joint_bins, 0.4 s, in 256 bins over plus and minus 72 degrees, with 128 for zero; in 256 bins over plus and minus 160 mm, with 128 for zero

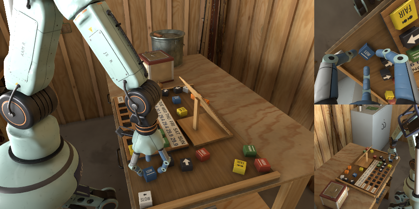R joints 31 11 130 11 31 -64, 284 -183 65, 0 1 -100, 92 40 0, 52, tips 0 -34 146, 29 17 146, -29 17 147. Torso joints 211. Base. Camera 200 -645 586, 21 82 -53, 96 -27 -4

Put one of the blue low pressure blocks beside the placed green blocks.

128 133 129 130 123 126 91 128 130 128 126 128 128 130 127 128 128 128 128 128
